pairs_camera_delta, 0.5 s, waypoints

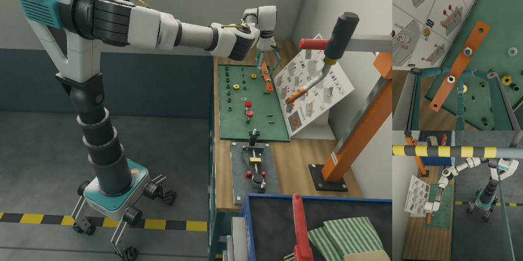R 346 -278 1301, 13 74 66, -99 7 12, 21, tips 0 -24 198, 4 13 195, -4 12 194. Base. Camera 1583, 2 -69 -72

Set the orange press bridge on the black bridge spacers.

position x=-66 y=+92 z=-169 rotation rx=+0.6 ry=+0.7 rz=-0.2 grip=+13 thumb thumb_x=+0 thumb_y=+38 thumb_z=-14 index index_x=-27 index_y=-26 index_z=-18 middle middle_x=+27 middle_y=-26 middle_z=-17 | base forward=+0 left=+0 turn_left=+0.0
